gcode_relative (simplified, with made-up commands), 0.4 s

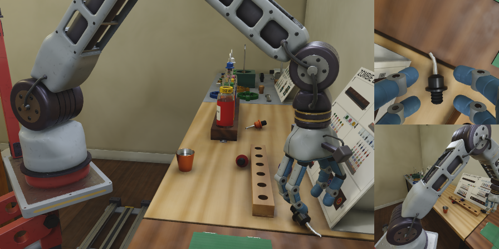R 645 -521 73, 6 -4 -100, -95 31 -7, 36, tips 18 -26 146, 18 26 147, -18 27 147, -18 -27 146. Base. Camera 148 -830 400, 54 78 -31, 82 -57 -1

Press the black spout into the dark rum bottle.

G91 G1 X-0.8 Y-0.5 Z-41.3 A1.8 B-0.7 C-3.9 S36.9
